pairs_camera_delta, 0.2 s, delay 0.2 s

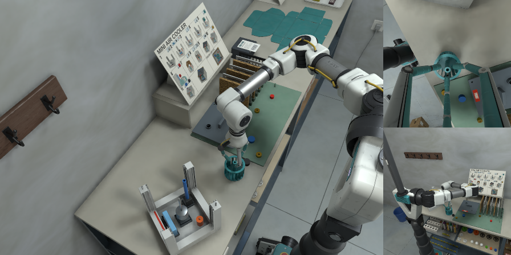R 182 139 1312, 7 63 78, -16 -76 63, 36, tips 0 -24 199, 21 12 199, -21 12 199. Base. Camera 1217, -7 -63 -78

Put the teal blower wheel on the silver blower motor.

position x=+1 y=+10 z=+14 rotation rx=+0.1 ry=+0.0 rz=+0.0 grip=-13 thumb thumb_x=+0 thumb_y=+7 thumb_z=+0 index index_x=-6 index_y=-3 index_z=+0 middle middle_x=+6 middle_y=-3 middle_z=+0 | base forward=+0 left=+0 turn_left=+0.0
